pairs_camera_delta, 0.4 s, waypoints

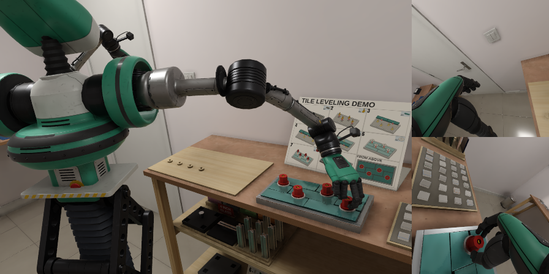R 414 185 827, 13 94 32, 20 30 -93, 35, tips 15 22 125, 24 72 126, 7 72 125, -10 40 65, -22 39 59. L -360 -287 1323, 13 94 33, -18 35 -92, 96, tips 15 12 123, 21 -106 124, 4 -106 125, -13 -107 122, -28 -104 102. Base. Camera 1412, -13 -93 -33

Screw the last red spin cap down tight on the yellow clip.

R: position x=+1 y=+0 z=-2 rotation rx=-5.9 ry=-43.8 rz=-15.5 thumb thumb_x=+0 thumb_y=+0 thumb_z=+0 index index_x=+0 index_y=+0 index_z=+0 middle middle_x=+0 middle_y=+0 middle_z=+0 ring ring_x=+0 ring_y=+0 ring_z=+1 little little_x=+0 little_y=+0 little_z=+1 | L: position x=-1 y=+0 z=+0 rotation rx=+0.1 ry=+0.0 rz=+0.0 | base forward=+0 left=+0 turn_left=+0.0
